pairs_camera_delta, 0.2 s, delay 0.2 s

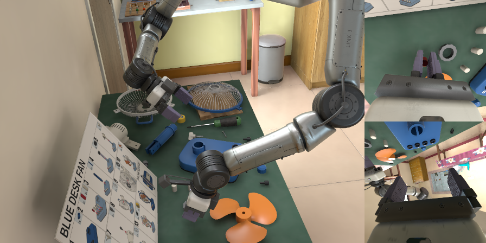R -4 -44 1177, 78 61 11, 36 -59 72, 94. L 24 246 1002, -28 75 60, 23 -55 80, 14. Base. Camera 812, -9 -83 -55

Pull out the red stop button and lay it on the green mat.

R: position x=-2 y=-3 z=-1 rotation rx=+0.0 ry=+0.1 rz=-0.5 | L: position x=-4 y=+24 z=+2 rotation rx=-0.1 ry=-1.2 rz=-0.8 grip=+15 | base forward=+0 left=+0 turn_left=+0.0
